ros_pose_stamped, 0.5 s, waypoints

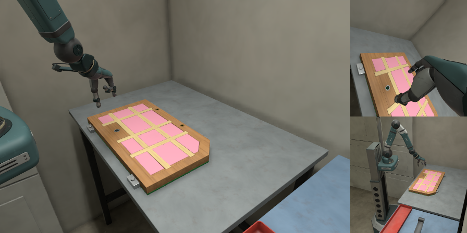R 453 106 180, 4 -1 -100, 97 25 3, 49, tips 15 3 124, 15 90 126, 6 44 74. Base. Camera 11 -601 524, 66 58 -48, 64 -77 -5
pose: {position: {x: 0.4532, y: 0.1063, z: 0.1804}, orientation: {x: 0.612, y: 0.791, z: 0.008, w: 0.018}}
gripper: {position: 0.0495}
thumb: {thumb_x: 0.0152, thumb_y: 0.0025, thumb_z: 0.1243}
index: {index_x: 0.0153, index_y: 0.0903, index_z: 0.1255}
middle: {middle_x: 0.0062, middle_y: 0.0437, middle_z: 0.0742}
base: {forward: 0.0000, left: 0.0000, turn_left: 0.000}

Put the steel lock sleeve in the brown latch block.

pose: {position: {x: 0.4540, y: 0.1061, z: 0.1843}, orientation: {x: 0.612, y: 0.791, z: 0.007, w: 0.017}}
gripper: {position: 0.0494}
thumb: {thumb_x: 0.0152, thumb_y: 0.0024, thumb_z: 0.1243}
index: {index_x: 0.0153, index_y: 0.0908, index_z: 0.1254}
middle: {middle_x: 0.0061, middle_y: 0.0438, middle_z: 0.0741}
